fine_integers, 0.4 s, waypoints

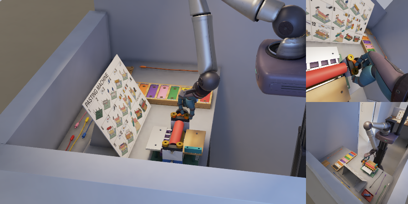R 409 -40 133, 0 0 -100, 69 -72 0, 19, tips 12 23 124, 19 70 125, 6 44 65, -10 42 57, -22 41 51. Base. Camera 221 1437 1156, 18 -82 -54, -98 -20 -3
40902,-4040,13297,29131,11740,75,1917,1235,2279,12387,1871,6969,12531,643,4424,6515,-999,4193,5718,-2193,4103,5142,0,0,0

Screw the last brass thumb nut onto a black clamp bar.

40880,-4082,14102,29135,11741,82,2056,1450,2158,12407,1556,7080,12525,643,4387,7294,-999,4138,6296,-2098,3902,5854,78,17,-2
